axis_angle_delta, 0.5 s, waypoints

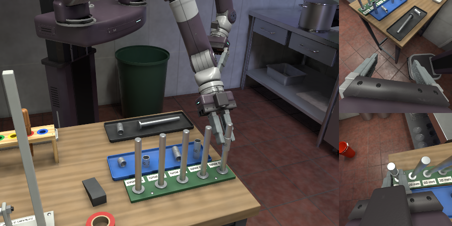R 640 -336 112, 51 -50 -70, -71 -71 -1, 19. L 455 65 142, -5 -68 -73, -97 19 -11, 94. Camera 772 -1034 571, -34 80 -49, 91 41 4

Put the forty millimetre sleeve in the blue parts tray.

right position: 0.0 0.0 10.0; rotation: 0.46 0.79 -0.40 0.5; gripper: 1.5
left position: 0.0 0.0 0.0; rotation: 0.41 -0.84 0.35 0.1
